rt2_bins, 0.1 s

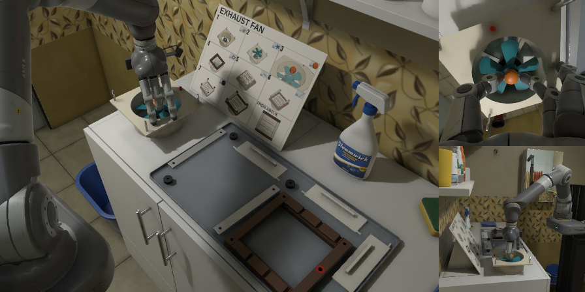R 592 290 85, -5 -9 -100, -49 -87 10, 33, tips 0 -29 175, 30 94 176, 0 27 178, -30 96 176. Camera 26 -464 809, 53 47 -71, 65 -76 -2

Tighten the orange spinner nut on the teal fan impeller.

0 127 128 128 130 128 141 200 128 128 129 128 128 128 128 128 128 128 128 128
